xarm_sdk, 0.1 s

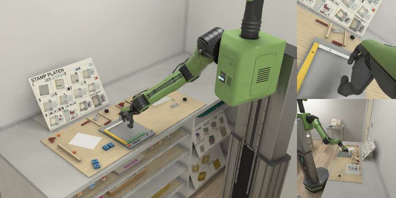R 290 -543 52, 2 -7 -100, 9 -99 8, 20, tips 17 22 106, 17 71 108, 7 43 74, -10 41 66. Base. Camera 894 871 1067, -40 -77 -49, -89 45 2
arm.set_servo_cartesian([289.6, -542.7, 51.5, 175.7, -0.8, 5.5])
arm.set_gripper_position(177)
arm.move_thumb(17.2, 22.3, 106.5)
arm.move_index(16.9, 71.3, 107.6)
arm.move_middle(6.6, 43.2, 74.5)
arm.move_ring(-10.0, 40.7, 65.7)
base.move(0.0, 0.0, 0.0)

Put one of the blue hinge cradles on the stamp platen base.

arm.set_servo_cartesian([290.3, -542.8, 51.5, 175.9, -0.8, 5.4])
arm.set_gripper_position(175)
arm.move_thumb(17.1, 22.2, 106.5)
arm.move_middle(6.6, 43.2, 74.1)
arm.move_ring(-10.0, 40.9, 65.2)
base.move(0.0, 0.0, 2.9)
